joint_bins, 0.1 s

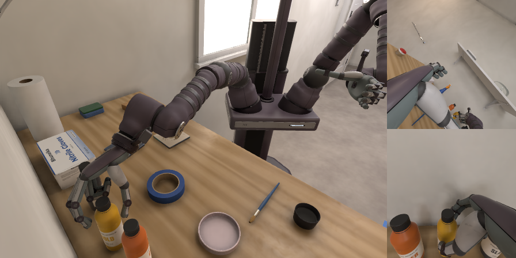R joints 11 59 -27 32 -12 31 61, 852 -585 1000, 55 11 -83, 40 -90 14, 61, tips 15 4 140, 24 80 141, 6 80 141, -9 32 70, -22 32 63. L joints -12 4 -12 129 128 54 -68, 527 3 1192, 23 -96 17, -96 -25 -9, 114, tips 15 48 120, 21 -133 123, 4 -133 123, -13 -134 119, -31 -134 100. Torso joints 453. Camera 1143 -385 1427, -83 -2 -56, -3 100 0

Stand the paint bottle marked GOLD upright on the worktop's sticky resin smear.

128 128 127 129 128 127 128 97 129 139 128 128 118 128 128 119 128 128 128 128 128 128 128 128 128 128 128 128 128 128 255 128 128 128 128 128 128 128 128 128 128 128 128 128 128 128 128
